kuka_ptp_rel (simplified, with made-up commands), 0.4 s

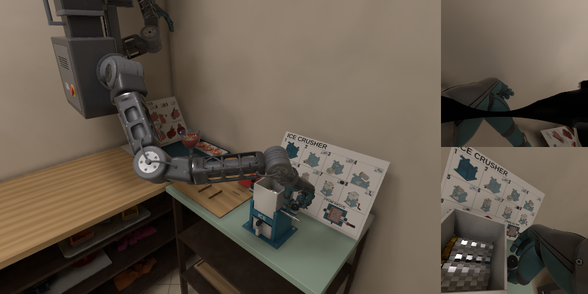R joints -15 43 44 79 57 -63 -23, 371 -738 1016, 3 3 -100, 94 -33 2, 38, tips 15 20 124, 24 73 125, 6 73 125, -10 40 63. L joints 104 -20 53 87 -64 -115 -54, 532 393 1544, 0 0 -100, -100 0 0, 96, tips 15 12 123, 21 -106 124, 4 -106 125, -13 -107 122. Torso joints 616. Base. Camera -262 -1113 1551, 57 70 -42, 77 -63 0

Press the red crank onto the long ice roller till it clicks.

R: PTP_REL {A1 -0.14, A2 0.41, A3 0.44, A4 0.53, A5 0.09, A6 -0.74, A7 0.44}
R: GRIP(37.2)
